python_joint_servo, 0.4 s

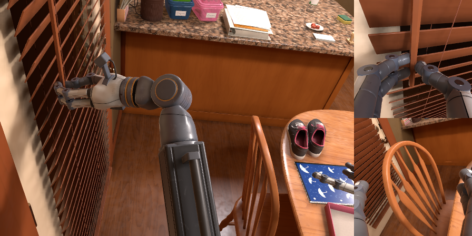R joints 19 105 12 58 -57 45, 651 -189 1087, 83 47 -29, 42 -88 -22, 126, tips 0 -75 146, 12 74 147, -12 74 147. L joints 14 121 198 -58 -71 139, 644 521 1299, 32 91 -26, 94 -33 0, 3, tips 0 10 144, 12 -10 147, -12 -11 146. Torso joints 538. Camera 103 332 1705, 76 -8 -65, 0 -99 12
right.servo_j([0.324, 1.832, 0.012, 1.007, -0.994, 0.780])
right.gripper.move(0.126)
right.move_thumb(0.000, -0.075, 0.146)
right.move_index(0.012, 0.074, 0.147)
right.move_middle(-0.012, 0.074, 0.147)
left.servo_j([0.244, 2.109, 0.198, -1.020, -1.246, 2.432])
left.gripper.move(0.003)
left.move_thumb(0.000, 0.010, 0.144)
left.move_index(0.012, -0.010, 0.147)
left.move_middle(-0.012, -0.011, 0.146)
torso.move(0.538)

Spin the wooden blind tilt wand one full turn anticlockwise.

right.servo_j([0.325, 1.832, 0.012, 1.009, -0.995, 0.779])
left.servo_j([0.188, 2.054, 0.261, -1.251, -1.527, 2.623])
left.gripper.move(0.000)
left.move_thumb(0.000, -0.007, 0.136)
left.move_index(0.012, 0.006, 0.140)
left.move_middle(-0.012, 0.006, 0.139)
